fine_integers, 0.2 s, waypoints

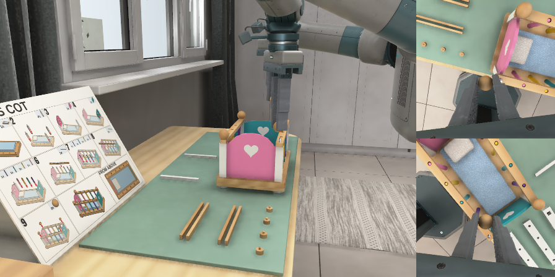R 434 -131 219, 1 1 -100, 70 -71 0, 25. L 401 115 192, 0 0 -100, 40 -92 0, 25. Base. Camera 343 985 374, 25 -94 -24, -97 -25 0
43419,-13068,21927,-28989,-11917,-201,2521,40147,11464,19182,-30720,-6387,-28,2536,0,0,0

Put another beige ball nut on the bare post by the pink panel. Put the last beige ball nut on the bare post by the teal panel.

40416,-18281,20646,-25676,-18043,-15,1505,39900,8318,20224,-28368,-13376,-7,0,-1,7,3
